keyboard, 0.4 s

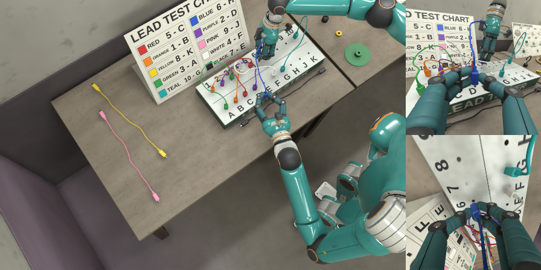R 198 1257 729, -13 97 -18, 37 -12 -92, 1, tips 0 -9 145, 12 13 147, -12 5 146. L 203 1221 543, -24 15 96, 97 0 24, 9, tips 0 16 145, 12 -10 146, -12 -9 146. Base. Camera 1351, 0 95 32, 100 0 0

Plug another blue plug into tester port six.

R> f1 x1 index 0 -1 -1 L> a1 f2 x9
